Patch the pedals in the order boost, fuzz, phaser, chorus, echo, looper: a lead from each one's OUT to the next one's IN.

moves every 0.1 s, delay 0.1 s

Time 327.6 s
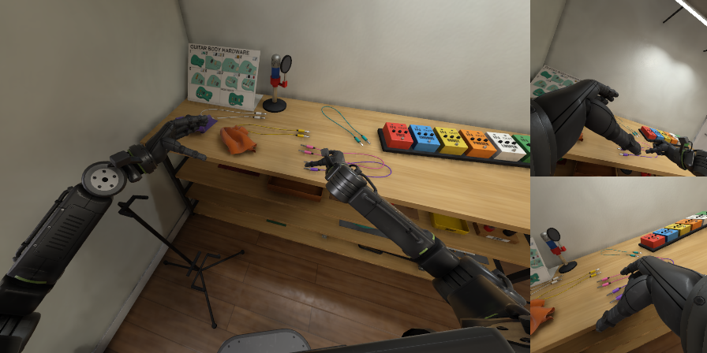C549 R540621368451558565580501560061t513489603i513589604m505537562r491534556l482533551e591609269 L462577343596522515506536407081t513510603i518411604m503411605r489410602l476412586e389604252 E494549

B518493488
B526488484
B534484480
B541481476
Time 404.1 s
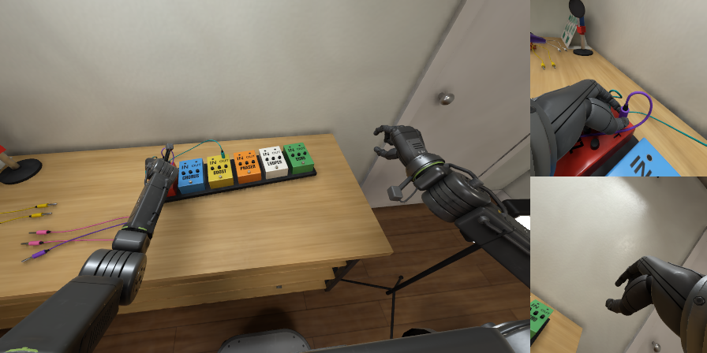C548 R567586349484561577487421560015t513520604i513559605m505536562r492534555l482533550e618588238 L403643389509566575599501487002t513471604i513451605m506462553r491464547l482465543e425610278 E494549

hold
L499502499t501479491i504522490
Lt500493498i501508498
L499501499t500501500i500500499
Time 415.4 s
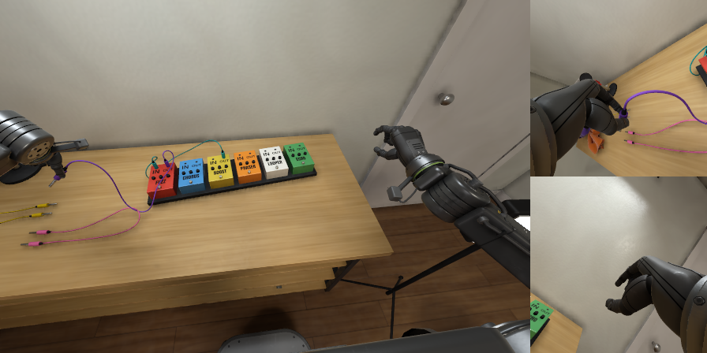C548 R567587349484562577487421560015t513520604i513559605m505536562r492534555l482533550e618588238 L370600341480598495564509424003t512473604i513453605m505462553r492465547l482465543e371562250 E494549

L557479536511498488500e514480536
Re500499500 L557479536510498488500e517478536
L557480536510498488500e519474535
L556480536510498489500e522471535
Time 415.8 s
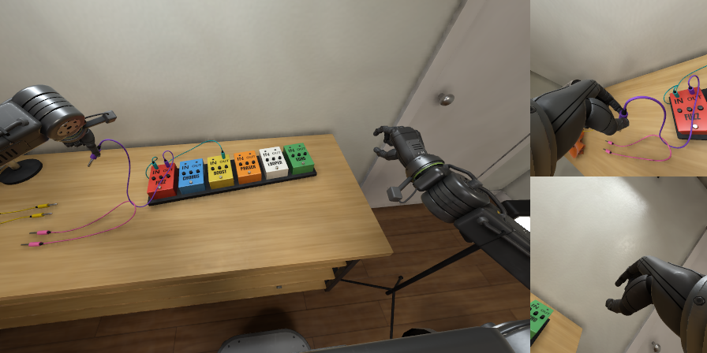C548 R567587348484562577487421560015t513520604i513559605m505536562r492534555l482533550e618588238 L389594353493600506568509427003t512473604i513453605m505462553r492465547l482465543e375555262 E494549

L555480535510498490500e525471535
L548482530508498492500e526471532
L539485524505499494500e524474526
L524490515e517482517
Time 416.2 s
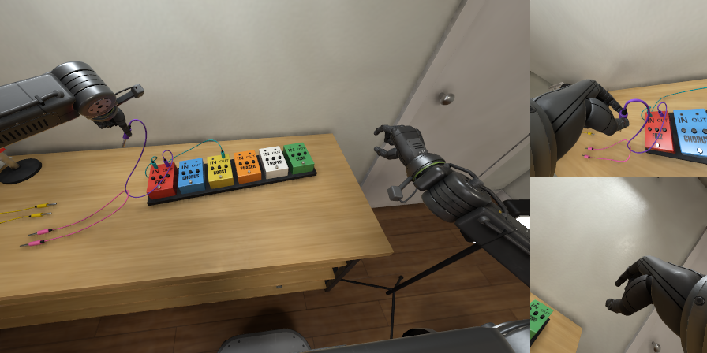C549 R567586348484562577487421560015t513520604i513559605m505536562r492534555l482533550e618587238 L407587365504599516570509429003t512473604i513453605m505462553r492465547l482465543e383545273 E494549

L512494507t504478491i504520491r499499500
L503497501501500499500t503485495i502513495m500500499
Lt503489497i502510497
hold
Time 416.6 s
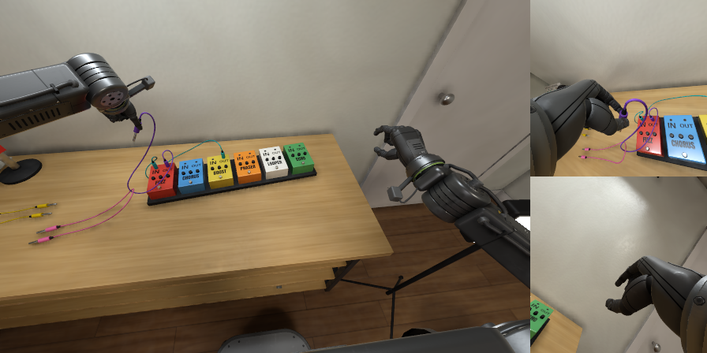C549 R567587348484562577487421560015t513520604i513559605m505536562r492534555l482533550e618588238 L412586368506598517571508430003t512473604i513452606m505462553r491464547l482465543e387540277 E494549

Li502511496
L500500499
hold
hold
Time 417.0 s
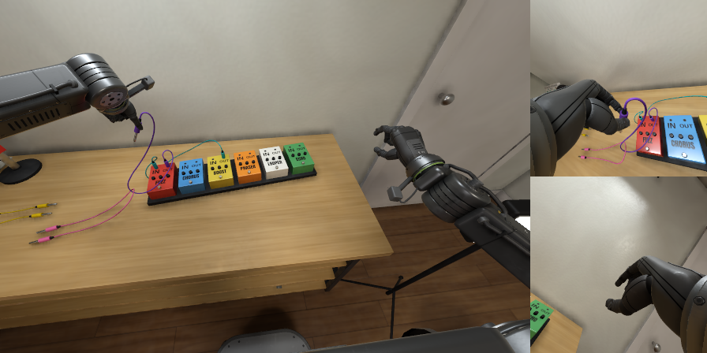C548 R567587348484562577487421560015t513520604i513559605m505536562r492534555l482533550e618588238 L411586368506598518571508430004t513473605i514452606m505462552r491464547l482465543e387540277 E494549

R500501499 L500501499
R500506499e500508501 L500506498e501506501
R500514499e500516501 L500514498e501515501
R500523499e499525501 L500523499t501488496e501523501
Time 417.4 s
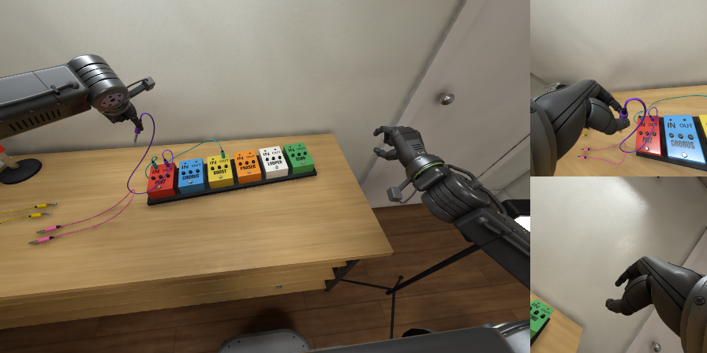C548 R567587348484562577487421560015t513520604i513559605m505536562r492534555l482533550e618588238 L412586368506598518571508430004t513473605i514452606m505462552r491464547l482465543e387540277 E494549

R500530499e498530500 L499530499e501528502
R500530499e498530500 L499530499e501529501
R500529498e499529500 L500529499e501528501
R500527498e500528501 L500527499e501528501
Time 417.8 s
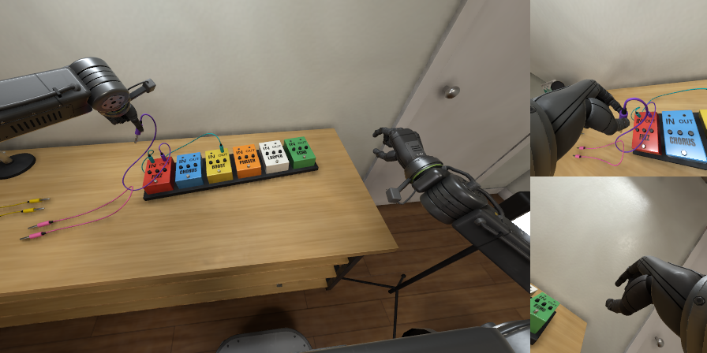C549 R567588348484562577487421560015t513520604i513559605m505536562r492534555l482533550e617588238 L411587368506598517571508430004t513473604i514452606m505462552r491464547l482465543e387540277 E494549

R500528498e500528501 L500527499e501529501
R500526499e500527502 L500526499e501528501
R500525499e500526502 L500525499e501527501
R499521499e502522503 L500521499e501525501
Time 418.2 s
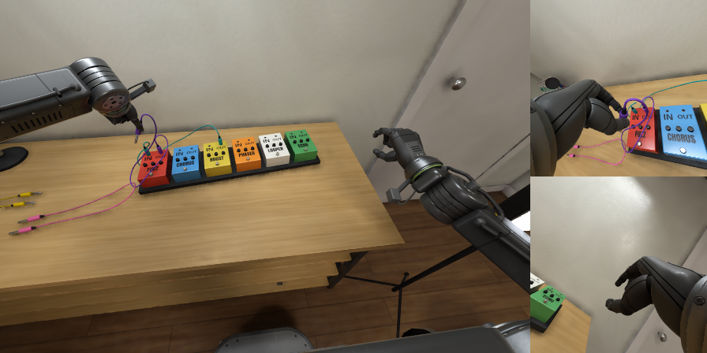C548 R567588348484562577487421560015t513520604i513559605m505536562r492534555l482533550e617589238 L412587368506598518571508430004t513473604i514452606m505462552r491464547l482465543e387541277 E494549

Re503515503 L500514498e501518500
hold
R500501499
hold
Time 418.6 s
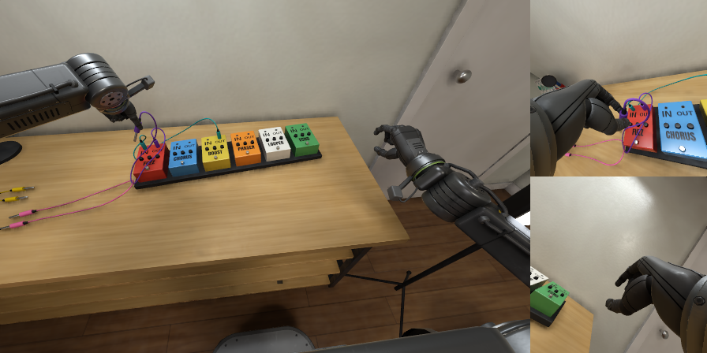C549 R567586348484562577487421560015t513520604i513559605m505536562r492534555l482533550e618588238 L412585368506598518570509430004t513473604i514452606m505462552r491464547l482465543e387540277 E494549

L499500499t500489496
hold
hold
hold
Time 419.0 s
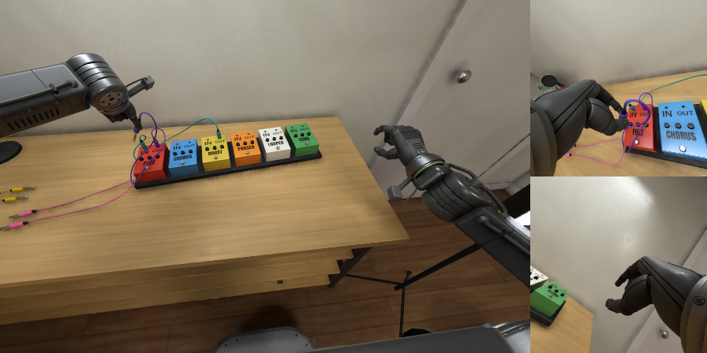C548 R567586349484562577487421560015t513520604i513559605m505536562r492534555l482533550e618588238 L411586368506598518571508430004t512473604i514452606m505462552r491464547l482465543e387540277 E494549

R500499498 L513499507502499499500
L526499516505499497500
L541500525509498494500
L548500530512497492500
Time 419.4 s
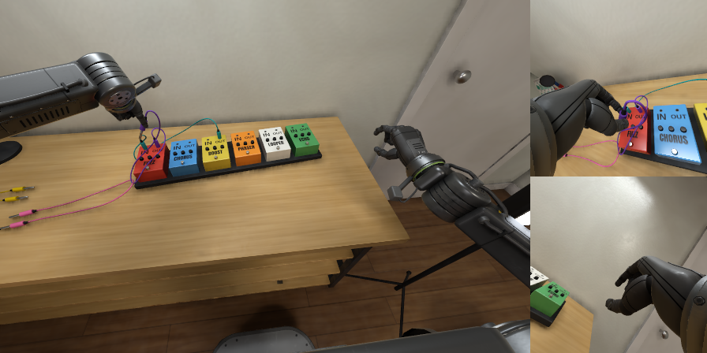C548 R567586348484561577487421560015t513520604i513559605m505536562r492534555l482533550e618588238 L416586371508598520571509430004t511473604i514452606m505462552r491464547l482465543e389540280 E494549

L552501533513497491500t503487497i502512496e531506528
L553500534514497490500t503485495i502514494e534506528
L553501534514497490500t504483494i503517493
L554501534514497489500t503481493i503519492
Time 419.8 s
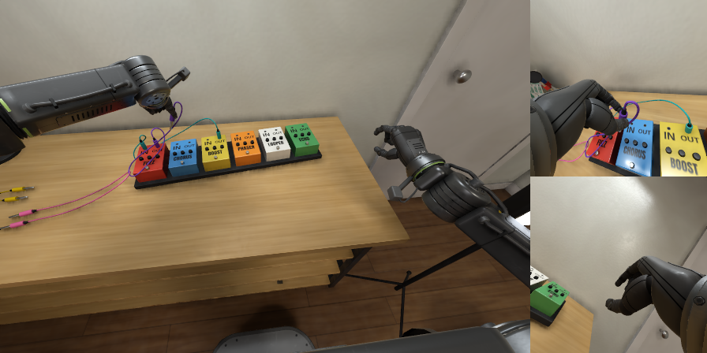C549 R567586348484562577487421560015t513520604i513559605m505536562r492534555l482533550e618588238 L436586384518592536575511435003t512473604i514452606m505462552r491464547l482465543e402543291 E494549

L553504534513497488500t504479491i503521490
L553507534511498486500t505478491i500523488
L551513533510499485500e544521522
L549520532510499485500e545523518
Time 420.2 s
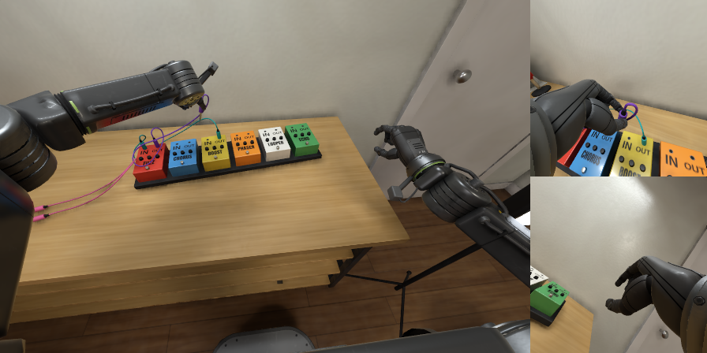C549 R567586348484562577487421560015t513520604i513559605m505536562r492534555l482533550e618588238 L452587395528584547578509438002t510472604i514452606m505462552r491464547l482465543e412547297 E494549

Re500500501 L543530528510499485500t507477490i504522489e542528515
L535539523509499486500e539533512
L524542515507500489500t504476490i504524488
L513539508505500493500
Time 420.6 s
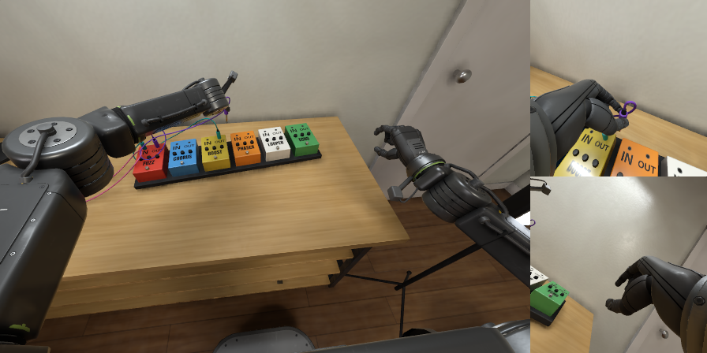C549 R567586348484562577487421560015t513520604i513559605m505536562r492534555l482533550e618587238 L466597405540573555580502440002t512472604i514452606m505462552r491464547l482465543e425555302 E494549

L505531503
L501522500t504480492i503521490
L499514499t504487496i501515494
L499508498t505490498i501512496
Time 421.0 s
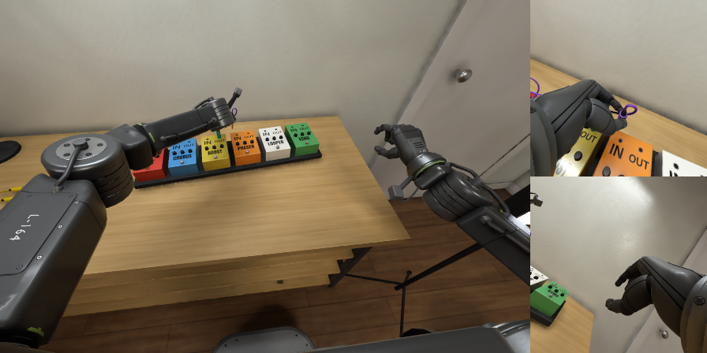C549 R567586348484562577487421560015t513520604i513559605m505536562r492534555l482533550e618587238 L469606406543570557580500439002t509472604i514452606m505462552r491464547l482465543e431562303 E494549

hold
Lt504488497
Li502513495
hold
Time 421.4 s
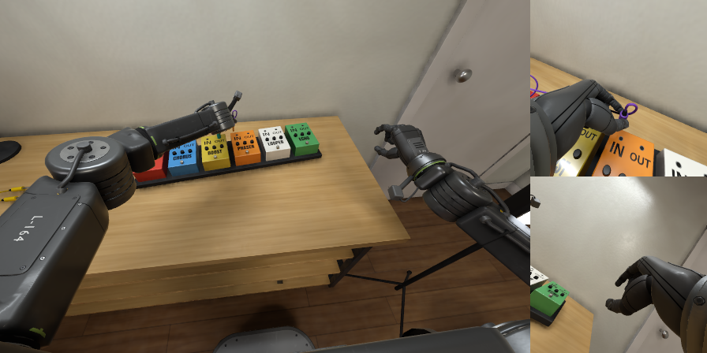C549 R567586348484562577487421560015t513520604i513559605m505536562r492534555l482533550e618587238 L469608406543570557580500439004t511473605i514452606m505462552r491464547l482465543e431564303 E494549

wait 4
L498499499
hold
hold
L499499498
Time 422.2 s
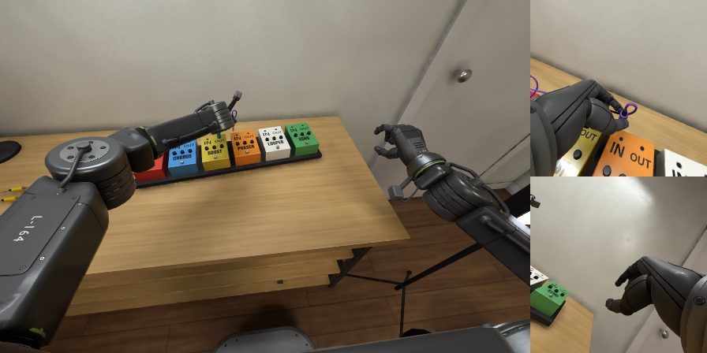C549 R567586348484562577487421560015t513520604i513559605m505536562r492534555l482533550e618587238 L469608406543570557580500439004t511474605i514453606m505462552r491464547l482465543e431564303 E494549

hold
hold
L503501495500500497500
L506503493499500495500
L506506493499500494500
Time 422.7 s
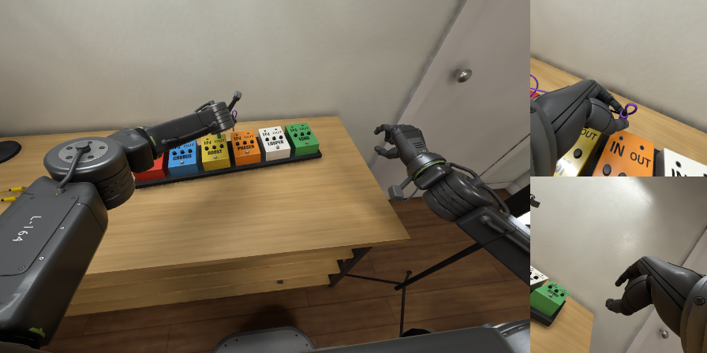C549 R567586348484562577487421560015t513520604i513559605m505536562r492534555l482533550e618587238 L470608405545569557580498439004t511474605i514453606m505462552r491464547l482465543e430564303 E494549

L503509495
L501509497499500498500
L500507498
L499504499
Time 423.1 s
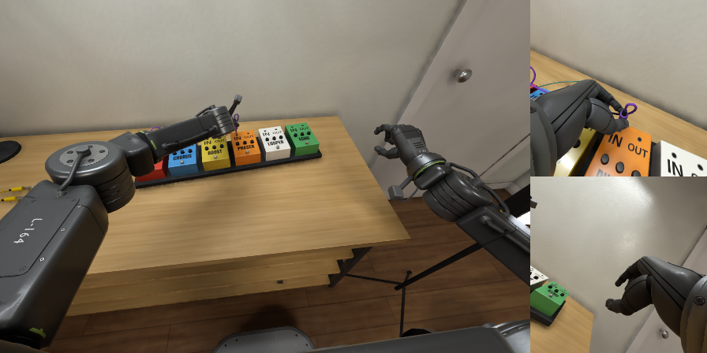C549 R567586348484562577487421560015t513520604i513559605m505536562r492534555l482533550e618587238 L471611404547568556579495440004t511474605i514453606m505462552r491464547l482465543e430566302 E494549

L499503499
hold
hold
hold
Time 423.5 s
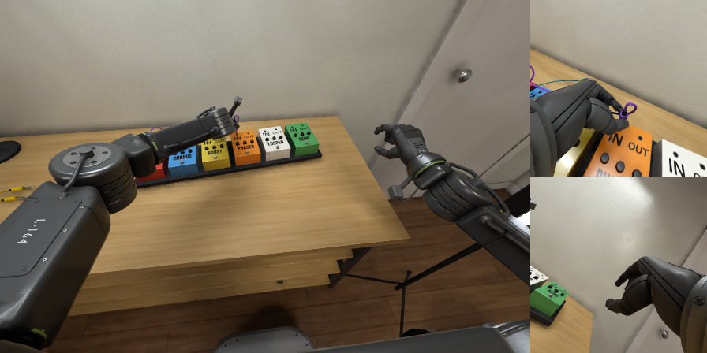C549 R567586348484562577487421560015t513520604i513559605m505536562r492534555l482533550e618587238 L471612405547568556579494440004t511474605i514453606m505462552r491464547l482465543e430566302 E494549

L499501498t503485495i502515494
L499502498t503484495i502516494
L499504499
L499506499t503484495
L500507499
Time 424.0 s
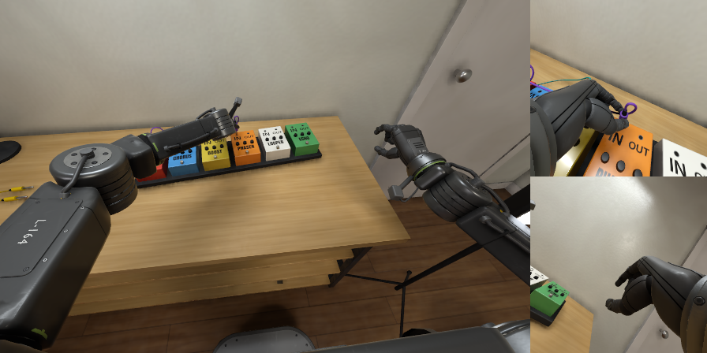C549 R567586348484562577487421560015t513520604i513559605m505536562r492534555l482533550e618587238 L471613404547568556579494440003t511473605i515453606m505462552r491464547l482465543e430567302 E494549

L500507499
L500508499t503480493i502519491e506502500
L499509499t503477491i503522489
Lt503474489i503525487
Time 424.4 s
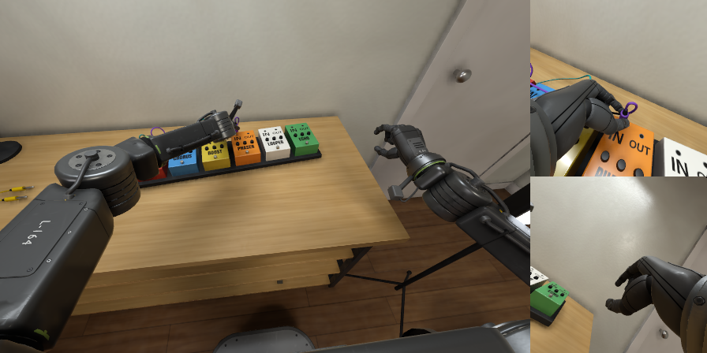C548 R567586348484561577487421560015t513520604i513559605m505536562r492534555l482533550e618587239 L471615405547568556579494440003t512473605i515453606m505462552r491464547l482465543e431568303 E494549

L499504499t504472488i505527486
Lt505469486i506529483
Lt505468485i506531482
hold
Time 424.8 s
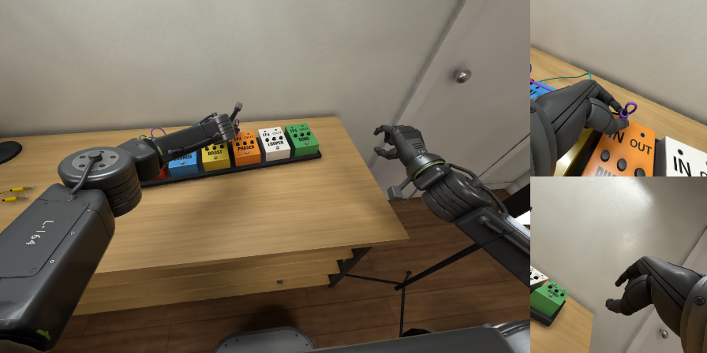C548 R567586349484561577487421560015t513520604i513559605m505536562r492534555l482533550e618588239 L471616405547568556579495440003t512473605i514453606m505462552r491464547l482465543e432568303 E494549

hold
Lt504471487i505528485m500500501l500500501
L499501499t502483494i502514493m500500502r500502502l500500502
Lt501498499i499498499m500502506r500501504l501502506
L499500498t501503500i499492500m500501509r500501505l500501504
L500495498500502502500t501504500i499491500r500501504
L500489498501503504500t501504500i499492500r500500502l500500501
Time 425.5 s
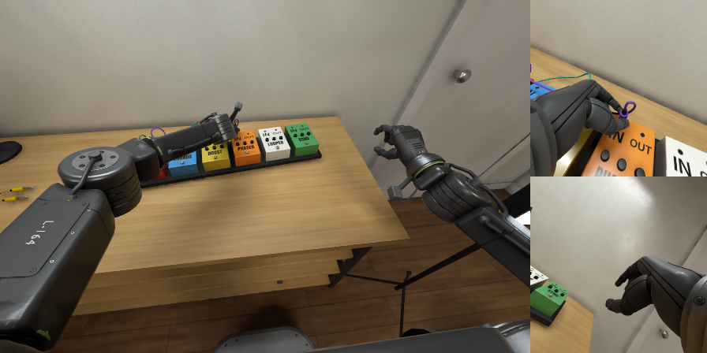C548 R567586348484561577487421560015t513520604i513559605m505536562r492534555l482533550e618588238 L471616405547568556579494439004t512474604i513450605m506464558r491465551l482467547e432568302 E494549

L501485498501504505500t500502500i499494499r500500502l500500501
L501486498501504505500i500498500m500500501r500500502
L501490498i500501500l500500501
L500494498500502502500t500499500i500502500r500500502
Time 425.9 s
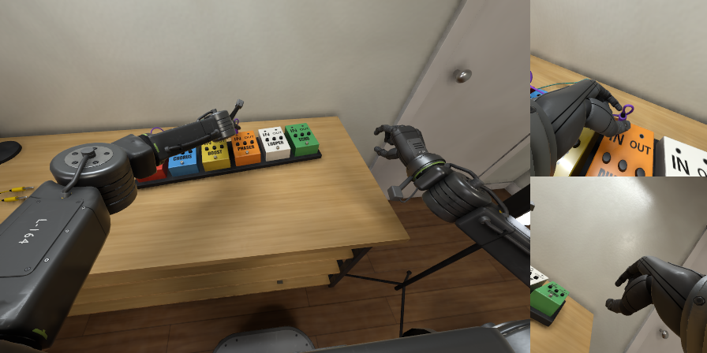C549 R567586348484561577487421560015t513520604i513559605m505536562r492534555l482533550e618588238 L471613404546570555577499437012t513477604i512442605m506463562r491466554l481467548e430566302 E494549

Li500502500l501500501
hold
hold
Ll500501501
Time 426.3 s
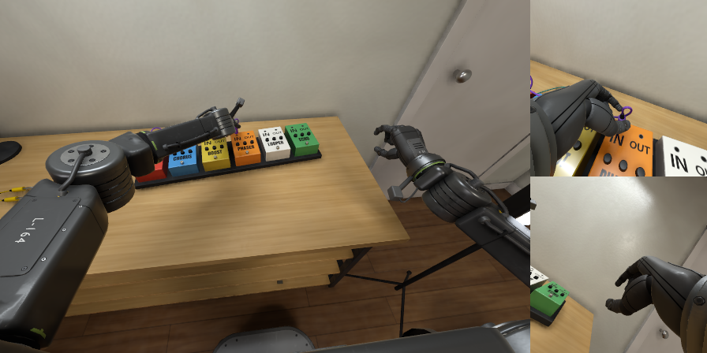C549 R567586348484561577487421560015t513520604i513559605m505536562r492534555l482533550e618588238 L472612404546571554576500435010t513476604i513444605m506463562r491466556l482467550e430565302 E494549

L499500499t500495500i501505500
L498500500
L498500500500501500500i500505500
L499499499t500495500i500505500
Lt500496500i500505500
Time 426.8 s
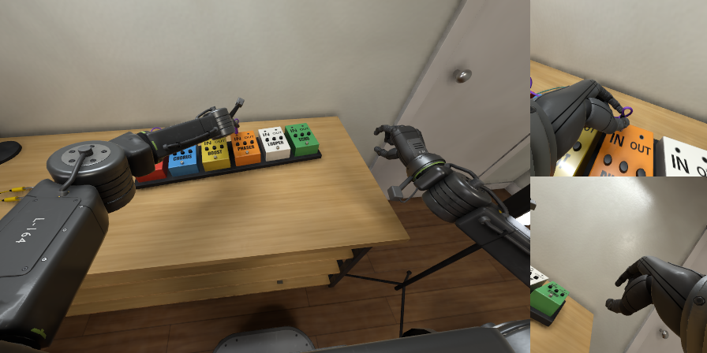C549 R567586348484562577487421560015t513520604i513559605m505536562r492534555l482533550e618588238 L471612404546571553576500435003t513472604i513449605m506463562r491466556l482468550e430565302 E494549

Lt500496500i501505500
L499500499t500495500
L499501499t500496498i501505498
L499503499t501490496i502510496m500500498r500500498l501499498
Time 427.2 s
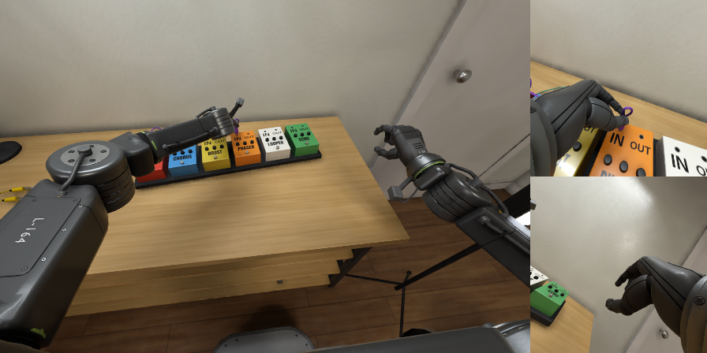C549 R567586348484561577487421560015t513520604i513559605m505536562r492534555l482533550e618588238 L471612404546571553576500435000t513469605i514452606m506463562r491466556l482468550e430566302 E494549

L499505499t501485494i502515494m500500497
L499507499r500500497
L500509499i502515494m500500497l501500498
L500512499m500500497r500500498
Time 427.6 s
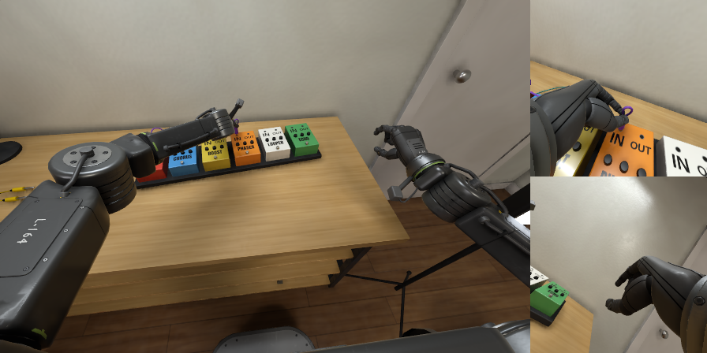C548 R567586348484561577487421560015t513520604i513559605m505536562r492534555l482533550e618588239 L471613405546571554576500435000t514468604i514454605m506463560r491466553l482467548e430566303 E494549

L500514500r500500498l500500498
L500515500
L501515500m500500497r500500498l500500498
L501511500
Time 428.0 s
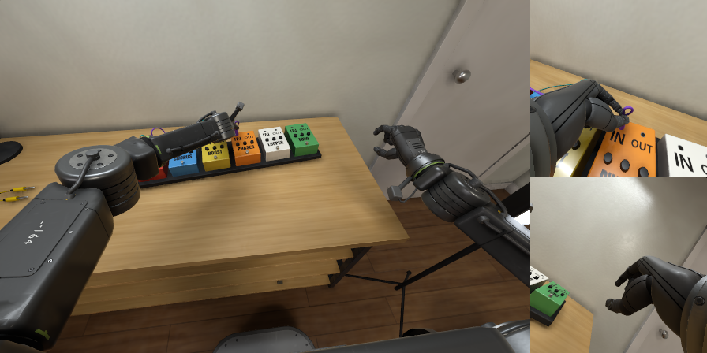C548 R567586349484561577487421560015t513520604i513559605m505536562r492534555l482533550e618588239 L471615405546571554576500435000t514469605i514455605m506463557r492466551l482467546e431568303 E494549

Lr500500498l500499498
Lm500500498r500499498
hold
hold
L498497497t500487495i502511495
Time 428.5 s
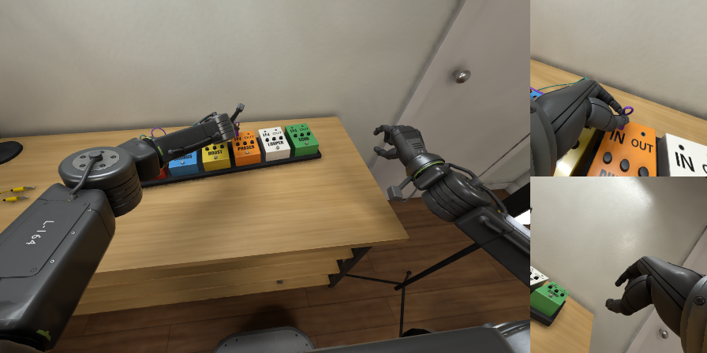C548 R567586349484561577487421560015t513520604i513559605m505536562r492534555l482533550e618588239 L471616405546571554576501435000t514469605i514455605m506463554r492465549l482466544e432568303 E494549

L495486493t499496498i500502498m500500503r500500502l500500501e485487499
L486471485499500501500t498507500i499491500m500501504r500501506l501501505e469477497
L476458475498500503500t499511500i499488500m500501507l500501503e455467491
L463454468495502507500t500512500i499487501l500501502
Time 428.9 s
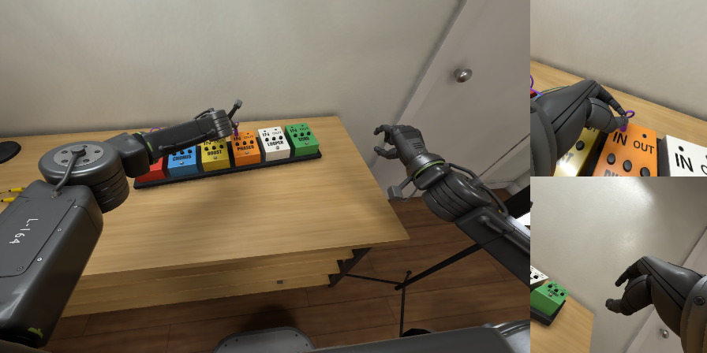C549 R567587348484562577487421560015t513520604i513559605m505536562r492534555l482533550e618588237 L469611402545571553576501435000t513470604i513451604m506463557r492466552l482466547e428565301 E494549

L454459467492503511500m499500504r500500502l500500501
L447468469489504514500t500503500i500498500
L443475470487505517500m500500502e460469479
L440482469486505518500l500500501e464471478
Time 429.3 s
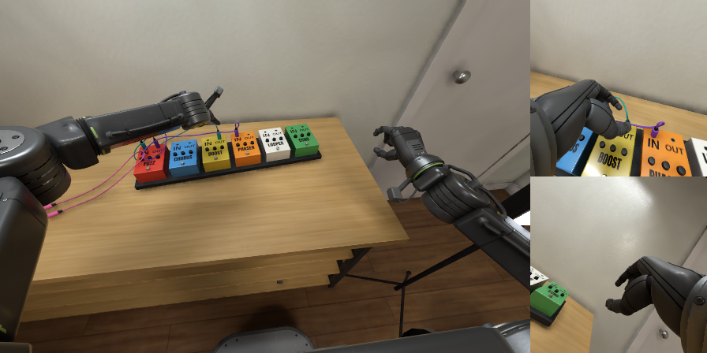C548 R567587348484561577487421560015t513520604i513559605m505536562r492534555l482533550e618588238 L454599392537581546574504432015t513480604i513441605m505464561r492466555l482467548e411555297 E494549

L439486468486505518500l500500501
L438490468486504518500
L438493468485504519500l500500501
L438496469485504519500
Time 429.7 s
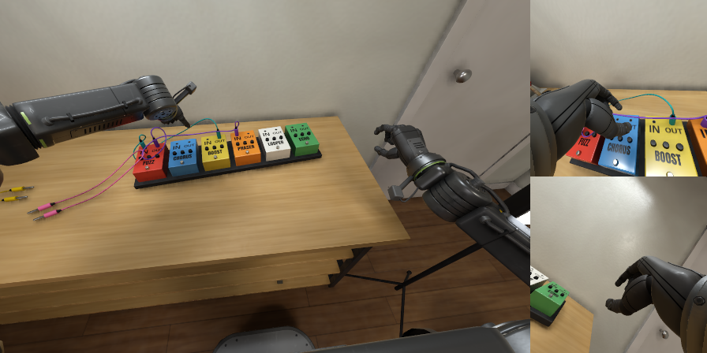C548 R567586348484561577487421560015t513520604i513559605m505536562r492534555l482533550e618587238 L434594382521593531569509428015t513480604i513441605m506464562r492466555l482467549e399546290 E494549

L438498469485505519500e476487476
L438499468486505519500
L438499468486505518500
L439499468486504518500
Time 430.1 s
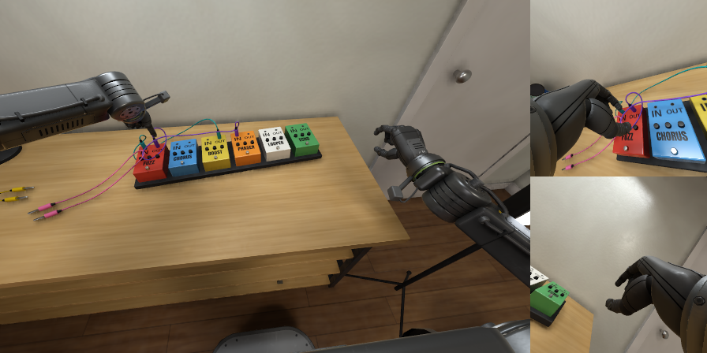C549 R567586348484561577487421560015t513520604i513559605m505536562r492534555l482533550e618588238 L413594372502599515562511423015t513480604i513441605m506464562r492466555l482467550e391542282 E494549

L439500469486504518500
L440500469486504519500e484495478
L440501469486504519500e485496478
L440502469486504519500e486497478
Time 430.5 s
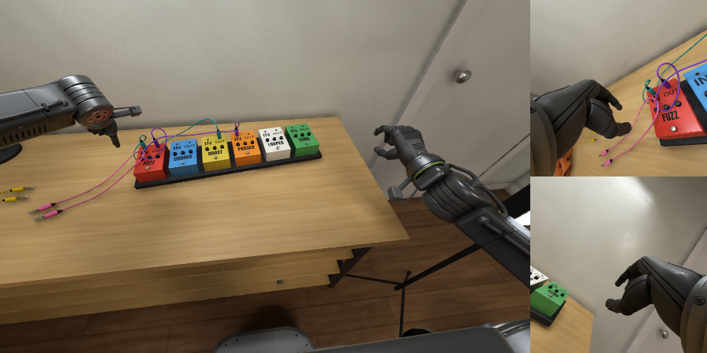C548 R567587348484562577487421560015t513520604i513559605m505536562r492534555l482533550e618588238 L389594360478598499555511417015t513480604i513441605m506464562r492466555l482467550e383541272 E494549

L440505468486504518500e486501478
L440509469487504518500e487504480
L442515469487504518500
L444523471487505519500
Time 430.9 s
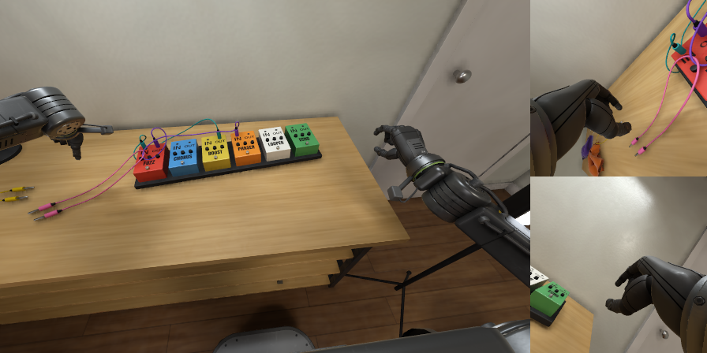C548 R567586348484561577487421560015t513520604i513559605m505536562r492534555l482533550e618588238 L371596351461591487550509414015t513480604i513441605m506464562r492466555l482467550e379541266 E494549

L448532472486505519500
L453541475487504518500
L459547478488503516500e497524499
L469547483492503512500e498527501
